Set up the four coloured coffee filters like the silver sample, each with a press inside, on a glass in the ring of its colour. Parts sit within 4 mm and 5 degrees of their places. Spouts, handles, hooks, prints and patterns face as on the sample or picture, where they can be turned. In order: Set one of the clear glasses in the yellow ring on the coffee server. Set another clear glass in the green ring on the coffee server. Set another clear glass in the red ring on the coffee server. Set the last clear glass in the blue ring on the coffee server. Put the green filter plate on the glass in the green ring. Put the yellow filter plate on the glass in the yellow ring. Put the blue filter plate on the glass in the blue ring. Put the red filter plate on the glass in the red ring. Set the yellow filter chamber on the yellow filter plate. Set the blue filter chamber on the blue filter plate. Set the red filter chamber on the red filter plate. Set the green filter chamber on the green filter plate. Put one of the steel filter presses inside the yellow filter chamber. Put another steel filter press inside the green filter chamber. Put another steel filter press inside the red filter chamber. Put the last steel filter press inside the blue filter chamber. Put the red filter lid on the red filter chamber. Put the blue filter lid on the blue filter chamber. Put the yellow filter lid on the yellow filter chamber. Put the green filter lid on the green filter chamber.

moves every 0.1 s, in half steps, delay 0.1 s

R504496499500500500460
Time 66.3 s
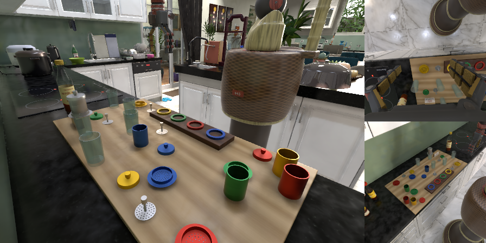C527 R471520488500600500568500426132e543375484

R497500497500500500460
R486506491500500500460
R465516484
R445524475
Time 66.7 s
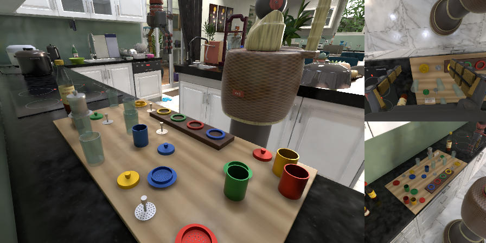C527 R468522487500600500568500426131e542376484

R429534467499498502460
R420538462499498502460
R416538461499498502460
R416538461499498502465
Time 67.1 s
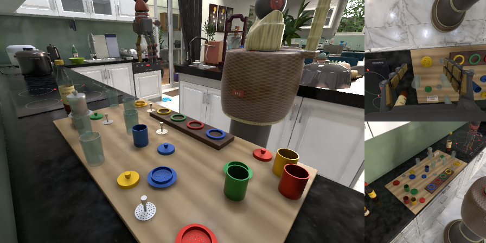C527 R452530480501600501568500427100e528386481

R416538461
R415538463
R415538463499498504500
R416540461
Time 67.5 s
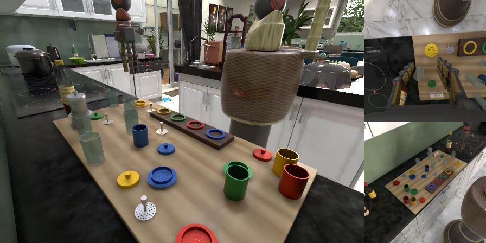C527 R432539471501600501569499428070e513400477

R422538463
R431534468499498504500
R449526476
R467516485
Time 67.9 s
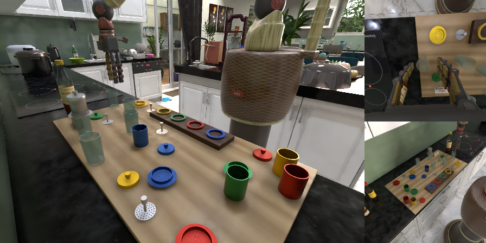C527 R415548464501600500570499428070e502416472

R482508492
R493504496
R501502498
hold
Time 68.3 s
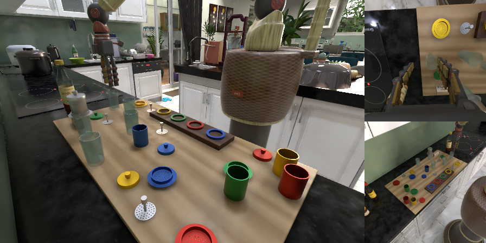C527 R411551462500600500570500428070e499422471

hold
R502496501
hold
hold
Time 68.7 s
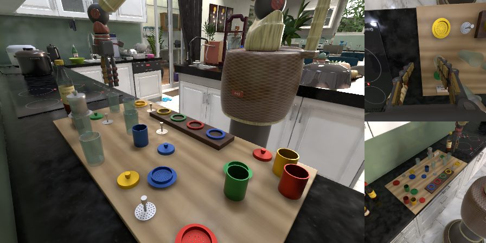C527 R411552462500600500570500429070e498422471

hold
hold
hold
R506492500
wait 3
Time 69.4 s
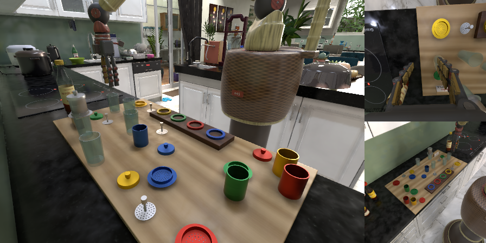C527 R412551462500600500570500429070e499422471

R508492488
R515492475
R524498453
R530508436
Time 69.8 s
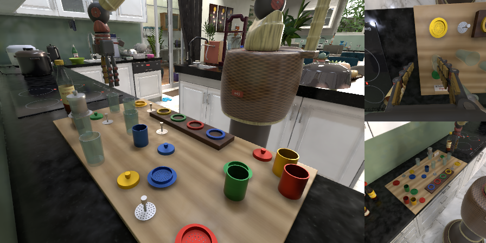C527 R413551459500600500570500428070e499421470

R529512440
R520512458
R513508481
R508506496
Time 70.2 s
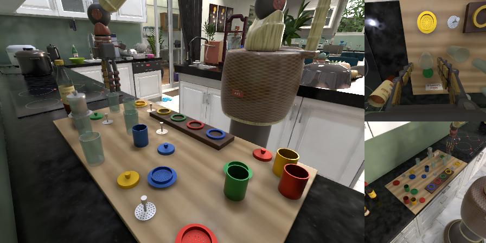C527 R418554447499600500570501429070e501420463

R504502501
hold
hold
hold
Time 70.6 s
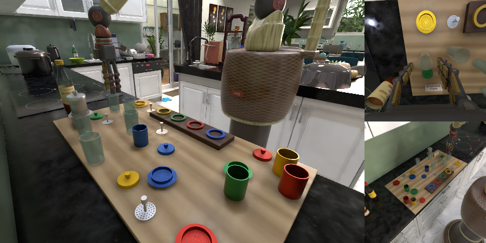C527 R418555447500600500570500428070e501421463

R503504499
R503514499
R503522499
R503522499
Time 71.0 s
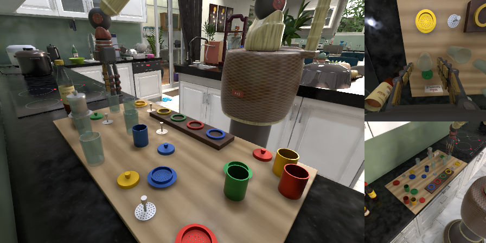C527 R418558447500600500570500429070e500422463

R502518501500500500500
R504512501500500500460
R504508501500500500460
R504504499500500500460
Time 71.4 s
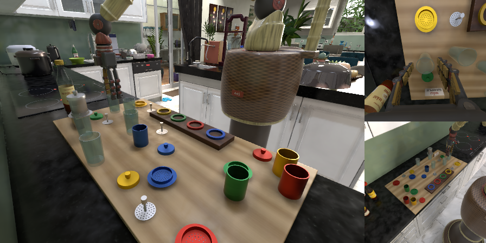C527 R418562447500600500570500429070e499426462

hold
hold
R502496501500500500460
R504496501500500500460
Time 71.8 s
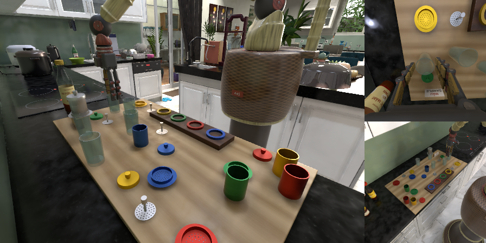C527 R418563447500600500570500429057e498426462

R504496501499500502460
R504496499499500502490
R504496499500500500490
R503496499500500500490
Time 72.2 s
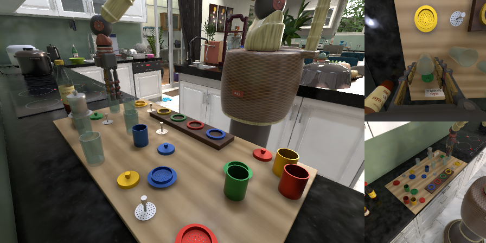C527 R418563447500600500570500429051e499426462

hold
hold
hold
R506482502
R512468502
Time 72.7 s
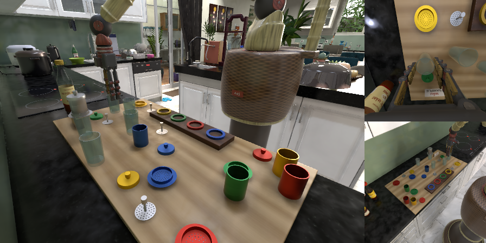C527 R418563447500600500570500429051e498426462

R532454505
R557448507
R580450506
R596460503
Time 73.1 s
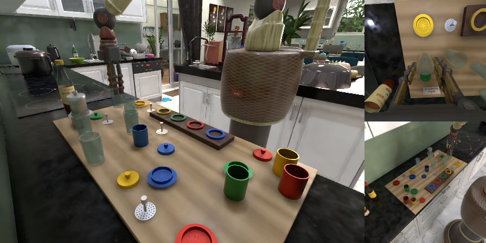C527 R424555448499600499570500429050e504416463

R604476497
R603484488
R603490482501500496500
R601492475
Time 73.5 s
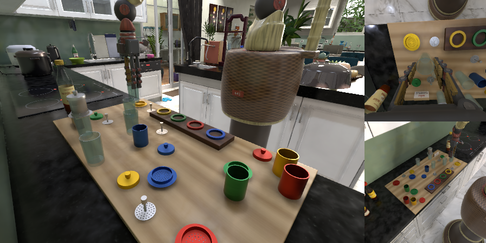C527 R446549447499600499570500429050e515402463

R602494467501500498500
R598498461
R587504462
R571510465
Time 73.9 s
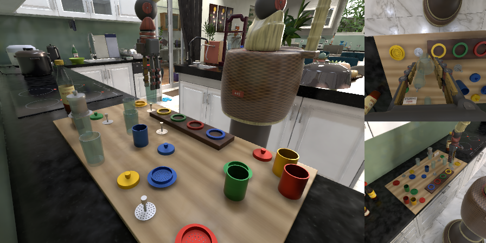C527 R467549440499600500570501429050e526394458

R547512474
R529516484
R511512493
R504508499
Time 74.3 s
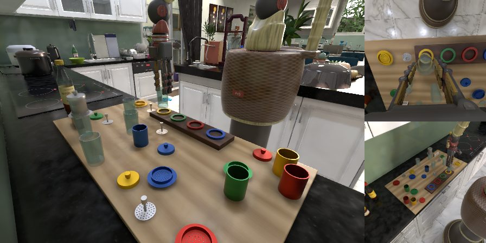C527 R478553434500600500570500429050e529394454

hold
hold
hold
hold
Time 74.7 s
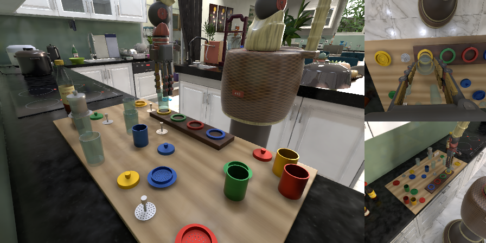C527 R478554434500600500570500429050e528394454

hold
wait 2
R500498500
hold
hold
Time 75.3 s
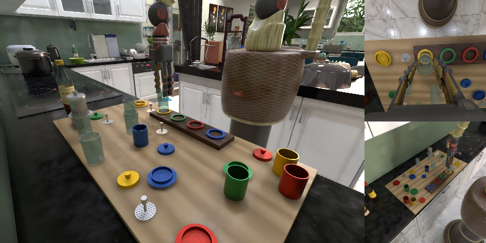C527 R478554434500600500570500429050e528394454

hold
R504504501
R504512501
R503514499
R503510499
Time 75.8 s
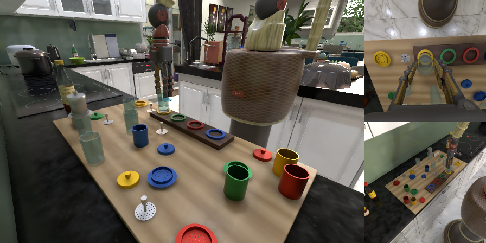C527 R478556434500600500570500429050e527396453

R502508501
R504504501
R502500501
hold
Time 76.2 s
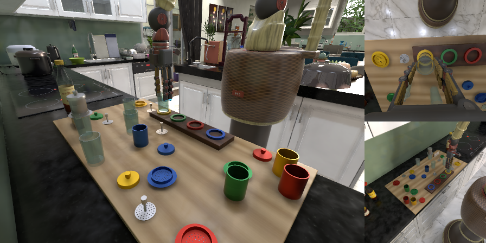C527 R478558434500600500570500429051e526397453

hold
R504500501500500500512
R504498501
hold
hold
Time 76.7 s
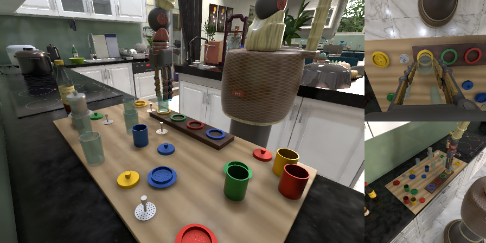C527 R478558434500600500570500429050e526397453

hold
hold
R502496501
hold
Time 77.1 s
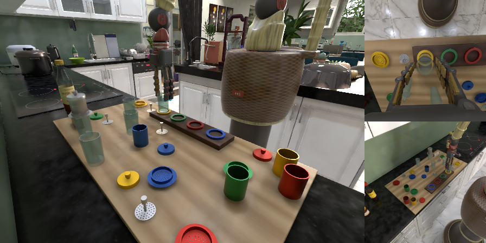C527 R478558434500600500570500429063e526397453

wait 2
R502484501
R502468501500500500507
R492454499
R478452497
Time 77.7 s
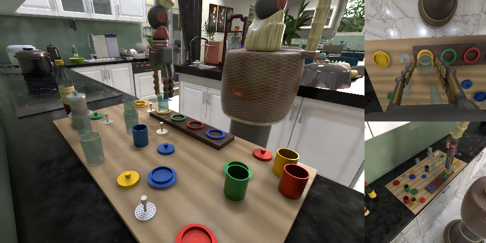C527 R478554434501600500570499429063e528394454

R448466493
R420486492
R402504490
R398514489
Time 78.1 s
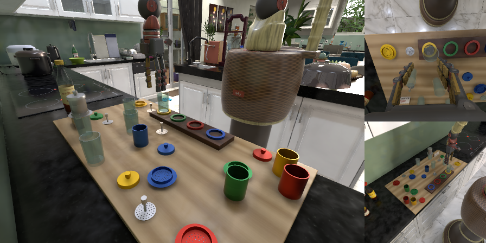C527 R464549432501600500570499429070e522398454

R408516490
R422514493
R445510494
R470510496
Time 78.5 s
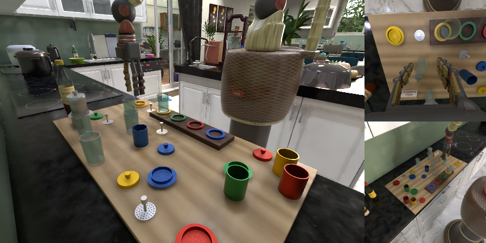C527 R444553430502600500570499429070e513408453

R486508497
R498506499
hold
hold
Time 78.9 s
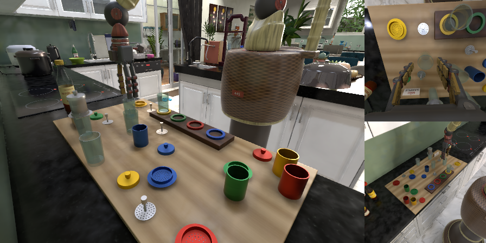C527 R441555430501600500570499429070e511410453

R503496499
hold
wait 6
R504506499
R504514499
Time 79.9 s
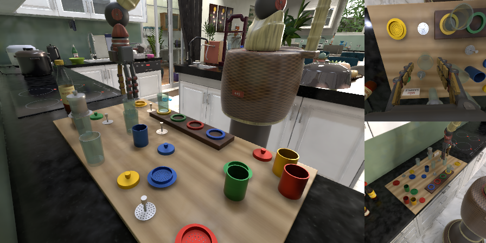C527 R441555430500600500570500429070e511411453

R504522499
R502522501
R504520501
R504514501499500502460
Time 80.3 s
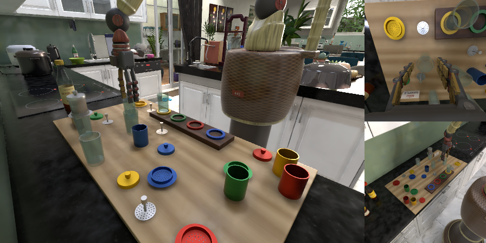C527 R441560430501600500570500429070e510414452

R503508499499500502460
R503502499499500502460
hold
hold
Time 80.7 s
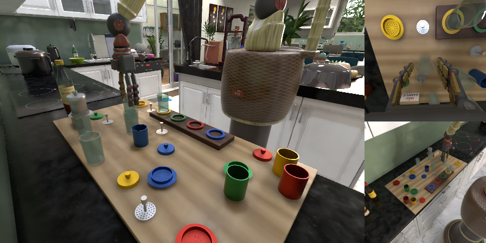C527 R441563430500600500570500429069e509415452

R504496501500500500460
R504496501500500500460
R504498501500500500490
R503498499500500500490
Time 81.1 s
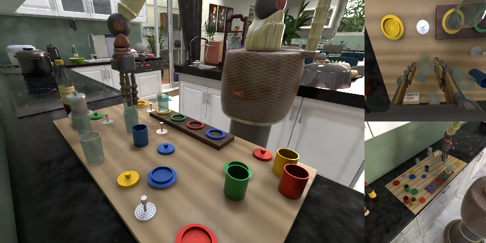C527 R441563430500600500570500429051e509415452

R503498499502500501490
hold
R504498501500500500500
hold
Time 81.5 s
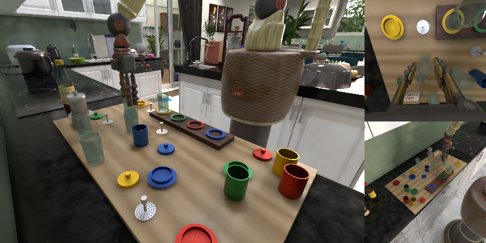C527 R441563430500600500570500429050e509415452

hold
hold
R508486496
R516474491
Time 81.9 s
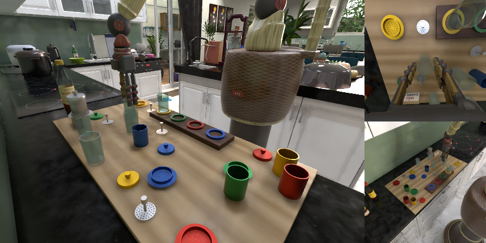C527 R441563430500600500570500429050e509415452

R538462475
R563462462
R580466455
R593472457
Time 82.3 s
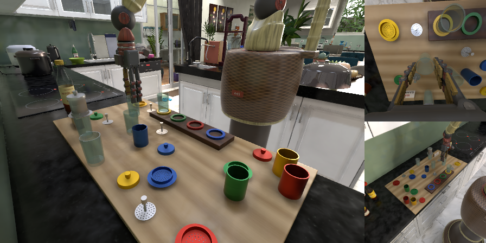C527 R449557425499600500570501429050e515408450

R599478464
R600482473
R603486484
R604488493
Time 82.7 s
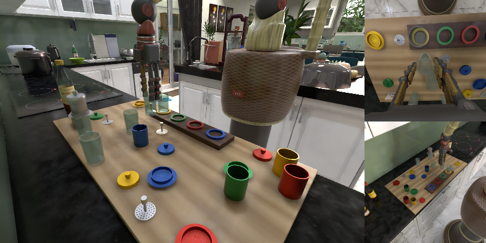C527 R469553417499600500570501429050e526399445

R597492501
R583496505
R559504507
R536508506
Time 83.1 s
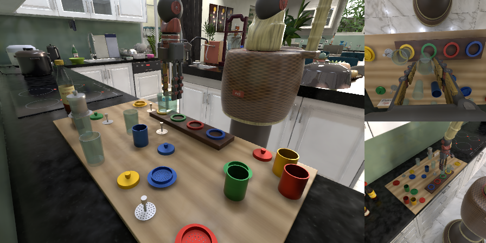C527 R490552416499600500570501429050e537392444

R517508506
R507506504
R503502503
hold
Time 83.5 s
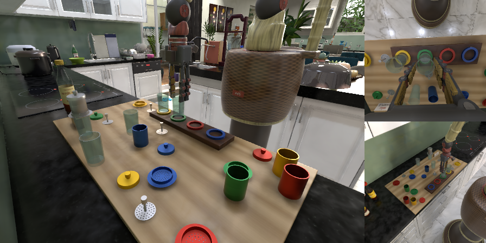C527 R495554416500600500570500429050e538392443

hold
hold
hold
R499498502
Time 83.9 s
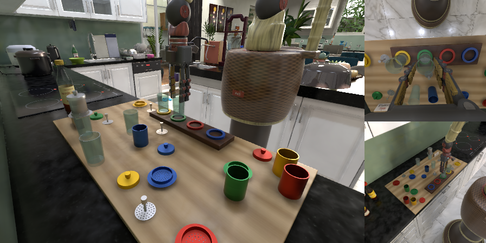C527 R495554417500600500570500429050e538392443

R497498503
hold
hold
hold
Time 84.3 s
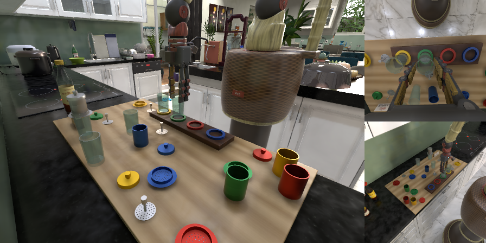C527 R495554417500600500570500429050e537392443

R502504501
R502512501
R501514503
R499510502
R501506503
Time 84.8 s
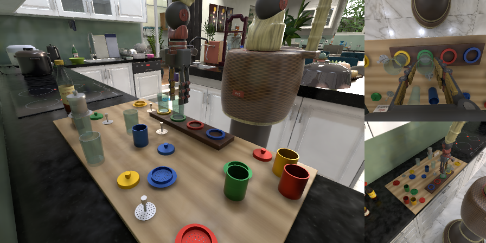C527 R495557417500600500570500429050e536394442

R501504503
hold
hold
R502498501500500500513
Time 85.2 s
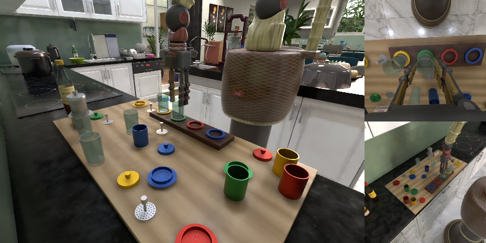C527 R495558417500600500570500429050e535395442

hold
hold
hold
hold
hold
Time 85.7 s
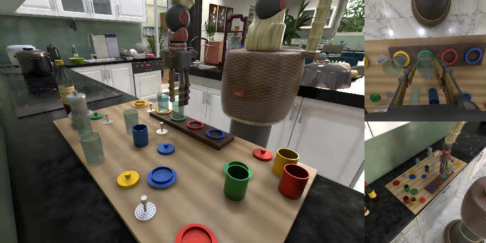C527 R495558417500600500570500429054e535395442

hold
hold
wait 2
R501484503
R499470502500500500506
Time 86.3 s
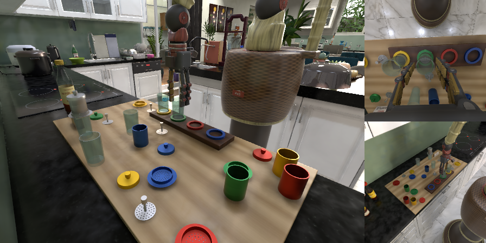C527 R495558417500600500570500429064e535395442

R491458497
R478456490
R451466475
R428482463
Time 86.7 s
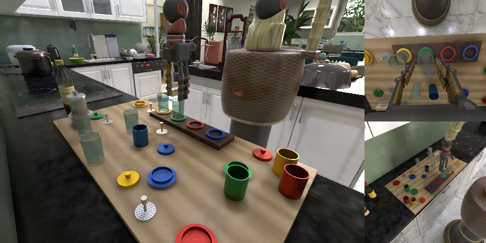C527 R492551416500600500570500429064e538391444

R414496456
R410506455
R411510457
R415510459
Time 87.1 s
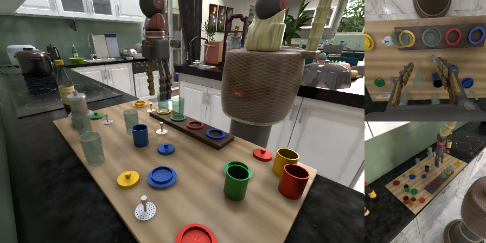C527 R474550406500600500570500429069e530398440

R424510462
R435510468
R453508478
R473508487
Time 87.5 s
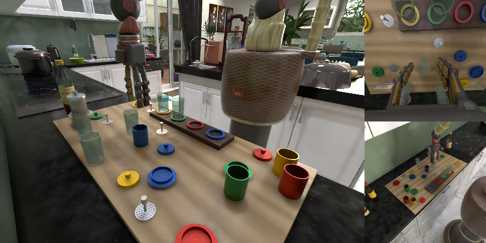C527 R457553398501600500570500429070e521409436

R487506494
R498504499
R502500501
hold
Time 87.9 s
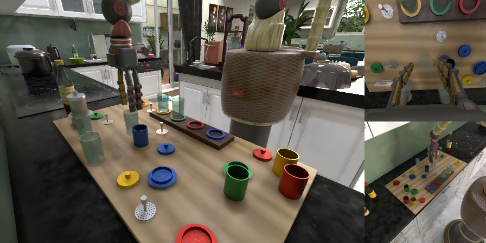C527 R452555396500600500570500429070e518412434

hold
hold
R500506500
R500516500
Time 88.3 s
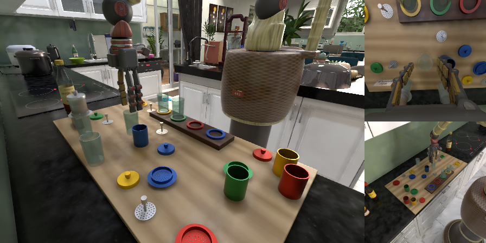C527 R452555396500600500570500429070e518413434

R502524501
R504524501
R504518501
R502514501500500500460
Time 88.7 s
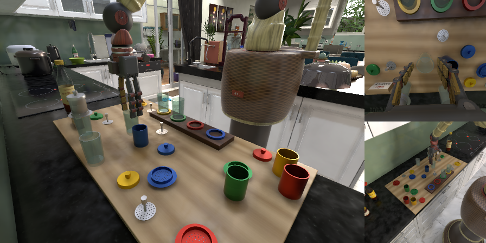C527 R452561395500600500570500429070e517416433

R501508503500500500460
R501504503500500500460
hold
hold
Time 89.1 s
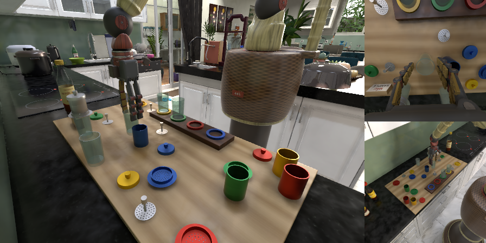C527 R452563395500600500570500429066e516418433

R502496501499500502460
R502496501500500500460
R504496501500500500490
R502496501500500500490
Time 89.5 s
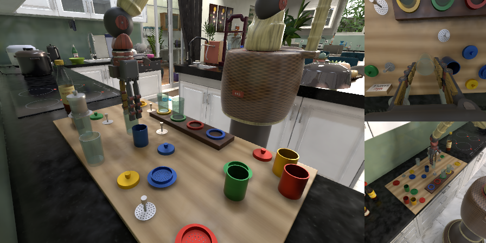C527 R452563395500600500570500429051e516418433

R502496501500500500490
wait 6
R504496501
hold
hold
